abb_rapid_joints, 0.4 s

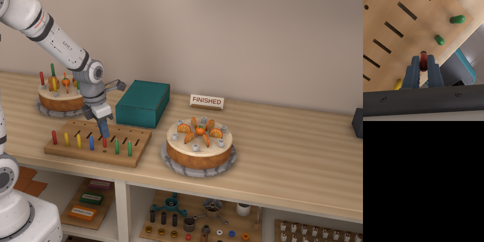R joints 10 6 134 -6 33 28, 429 -80 100, 12 -8 -99, -55 -83 0, 11. Torso joints 472. Base. Camera -398 -674 752, 80 32 -52, 39 -92 4
MoveAbsJ [10.2,5.7,133.7,-6.3,33.0,28.2], vmax, fine, tool0;
g_MoveTo 10.7;
Set_torso [472.1];
Set_base [0.0,0.0,0.0];

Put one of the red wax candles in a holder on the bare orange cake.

MoveAbsJ [16.7,4.2,120.8,-3.5,47.0,18.9], vmax, fine, tool0;
g_MoveTo 0.0;
Set_base [0.1,0.0,0.0];
